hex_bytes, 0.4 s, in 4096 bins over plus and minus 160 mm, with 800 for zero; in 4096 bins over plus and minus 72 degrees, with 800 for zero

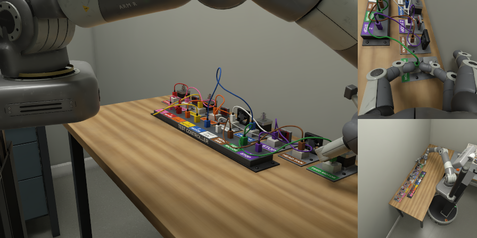R 356 327 735, -18 65 74, 92 -15 36, 8, tips 0 -18 158, 30 96 176, 0 14 161, -30 96 176. Base. Camera 378, 0 31 95, 100 1 0

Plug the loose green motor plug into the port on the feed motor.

7BF7E1846800800800FFF8008747988007D88138007757588007D1810800800800
